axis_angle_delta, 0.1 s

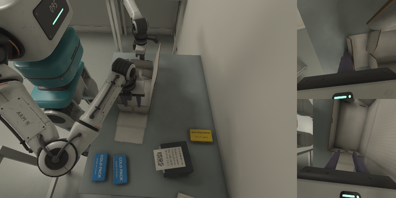R 390 -150 85, 2 9 -100, 100 -5 1, 52. L 419 173 22, 0 1 -100, -9 -100 -1, 0. Base. Camera 474 -518 703, -1 54 -84, 100 3 0

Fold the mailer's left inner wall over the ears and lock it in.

right position: -0.1 -0.2 -1.4; rotation: -0.24 0.96 -0.15 1.1; gripper: 5.3
left position: 0.1 -0.4 1.5; rotation: -0.97 0.23 0.00 3.3
base: 0.0 0.0 0.0
